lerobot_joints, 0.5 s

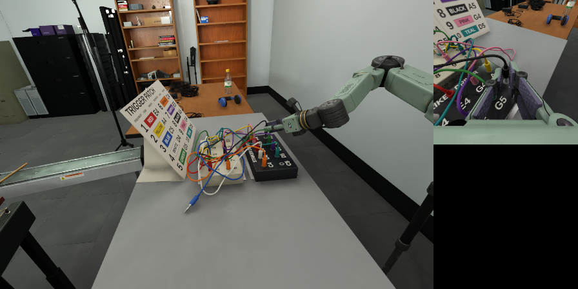R joints 85 100 -95 142 -150 87 102, 697 -203 96, 72 -52 -46, -59 -81 -2, 13. Torso joints 600. Base. Camera 721 558 447, 22 -84 -49, -97 -22 -6
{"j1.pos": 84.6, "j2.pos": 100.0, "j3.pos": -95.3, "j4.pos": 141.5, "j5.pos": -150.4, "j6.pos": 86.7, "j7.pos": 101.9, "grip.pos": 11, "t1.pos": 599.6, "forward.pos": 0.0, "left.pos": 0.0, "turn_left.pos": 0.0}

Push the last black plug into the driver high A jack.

{"j1.pos": 84.8, "j2.pos": 102.0, "j3.pos": -87.2, "j4.pos": 133.4, "j5.pos": -124.6, "j6.pos": 81.6, "j7.pos": 91.1, "grip.pos": 0, "t1.pos": 599.0, "forward.pos": 0.2, "left.pos": -0.1, "turn_left.pos": 0.0}
